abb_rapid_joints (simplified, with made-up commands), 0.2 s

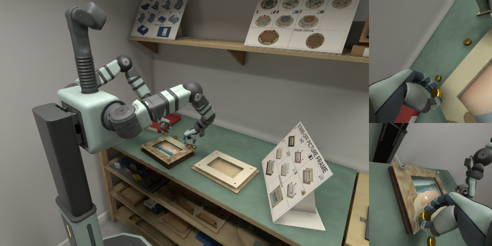R joints 108 15 12 74 -25 -49 -102, 506 -140 933, 1 0 -100, -36 93 0, 19, tips 13 22 104, 20 54 105, 6 55 105, -9 36 47. L joints 118 -3 26 106 26 23 6, 521 76 934, 0 1 -100, -100 7 0, 19, tips 13 -23 104, 20 -55 105, 5 -55 105, -9 -36 46. Torso joints 826. Base. Camera -343 -886 1617, 66 61 -43, 68 -74 -1
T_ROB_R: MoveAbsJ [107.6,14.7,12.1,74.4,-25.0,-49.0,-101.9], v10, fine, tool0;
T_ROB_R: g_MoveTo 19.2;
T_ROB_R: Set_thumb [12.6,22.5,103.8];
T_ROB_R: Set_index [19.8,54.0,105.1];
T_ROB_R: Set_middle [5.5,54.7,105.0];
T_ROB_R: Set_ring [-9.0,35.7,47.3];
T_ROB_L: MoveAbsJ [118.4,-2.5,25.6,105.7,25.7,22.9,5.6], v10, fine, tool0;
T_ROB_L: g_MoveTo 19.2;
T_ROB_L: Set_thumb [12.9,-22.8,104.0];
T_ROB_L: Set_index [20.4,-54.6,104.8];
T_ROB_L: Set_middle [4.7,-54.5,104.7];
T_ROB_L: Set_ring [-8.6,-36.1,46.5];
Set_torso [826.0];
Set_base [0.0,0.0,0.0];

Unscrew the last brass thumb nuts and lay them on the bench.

T_ROB_R: MoveAbsJ [102.2,8.6,10.5,60.6,-31.3,-67.3,-112.7], v300, fine, tool0;
T_ROB_R: g_MoveTo 4.2;
T_ROB_R: Set_thumb [12.7,35.6,100.1];
T_ROB_R: Set_index [18.8,47.6,103.2];
T_ROB_R: Set_middle [4.9,48.9,102.8];
T_ROB_R: Set_ring [-9.0,35.7,47.2];
T_ROB_L: MoveAbsJ [114.9,-10.1,32.9,98.3,49.4,12.9,36.7], v200, fine, tool0;
T_ROB_L: g_MoveTo 4.4;
T_ROB_L: Set_thumb [14.9,-36.1,100.1];
T_ROB_L: Set_index [18.7,-49.1,104.1];
T_ROB_L: Set_middle [4.6,-47.9,102.2];
T_ROB_L: Set_ring [-8.6,-36.2,46.4];
Set_base [0.0,-0.1,0.0];
